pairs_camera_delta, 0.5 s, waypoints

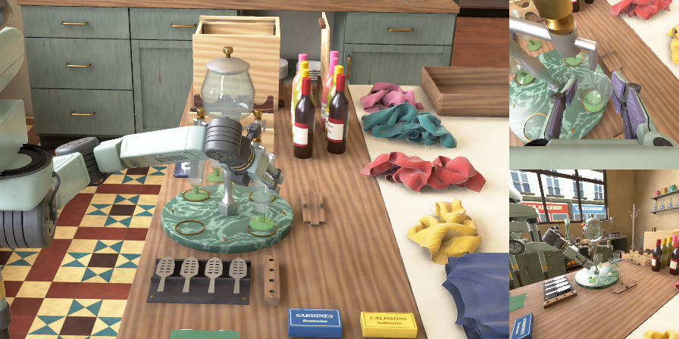R 18 24 1648, 32 34 89, 90 19 -40, 57. Base. Camera 858, 2 -91 -42

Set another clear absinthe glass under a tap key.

position x=+2 y=+0 z=+9 rotation rx=-0.1 ry=-9.5 rz=-4.1 grip=-4 | base forward=+0 left=+0 turn_left=+0.0
